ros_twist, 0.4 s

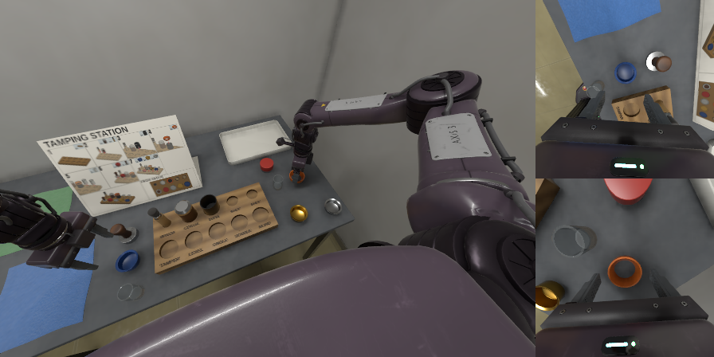R 518 -313 48, 0 0 -100, 80 -61 0, 89. L 394 346 163, 0 0 -100, 94 -35 0, 70. Base. Camera 124 -25 655, 54 -21 -81, -36 -93 0

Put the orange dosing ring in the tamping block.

right_twist: {linear: {x: 0.001, y: 0.000, z: -0.068}, angular: {x: 0.00, y: 0.00, z: 0.00}}
right_gripper: {position: 0.085}
left_twist: {linear: {x: 0.000, y: 0.000, z: 0.000}, angular: {x: 0.00, y: 0.00, z: 0.00}}
left_gripper: {position: 0.070}
cmd_vel: {linear: {x: 0.000, y: 0.000}, angular: {z: 0.000}}
